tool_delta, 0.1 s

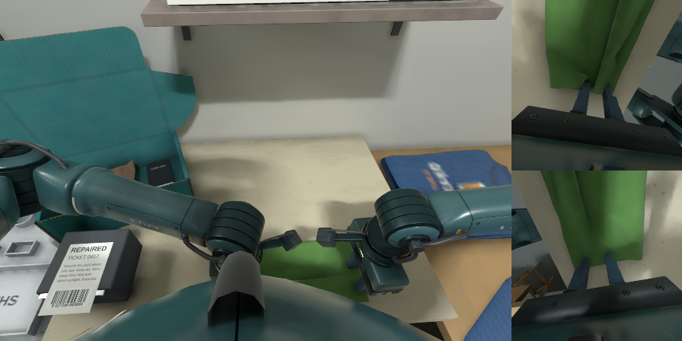R 193 486 170, 1 100 1, -9 -1 100, 29. L -26 486 149, -1 100 0, 10 0 -99, 24. Base. Head -3 48. Camera 500, 0 74 67, 100 0 0

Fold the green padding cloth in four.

R499497501500500500501 L500502501500500500501
